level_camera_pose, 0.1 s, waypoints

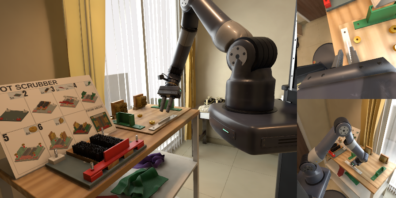R 66 237 877, -34 80 -50, -83 0 56, 24. Base. Camera 314, -1 20 98, 100 6 0
R516559469466580450417500556024 B500500500

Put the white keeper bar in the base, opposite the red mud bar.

R519560474469583453417500555024
